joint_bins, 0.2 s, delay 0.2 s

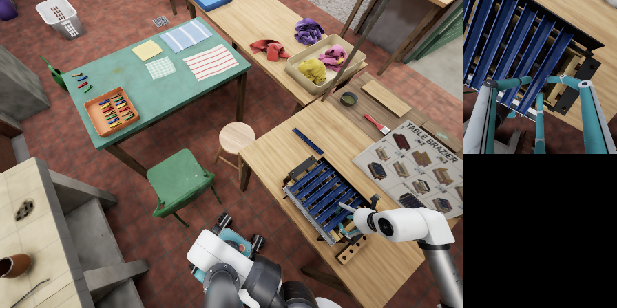R joints 113 83 -96 124 -85 91 -27, 409 -315 148, 16 5 -99, -37 -92 -10, 40, tips 0 -27 199, 22 13 199, -23 13 200. Torso joints 291. Base. Camera 99 22 973, 34 22 -91, 53 -85 -1

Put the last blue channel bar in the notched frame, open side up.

146 116 127 118 140 141 138 61 128 129 128 126 127 127 128 128 127 129 128 128 128
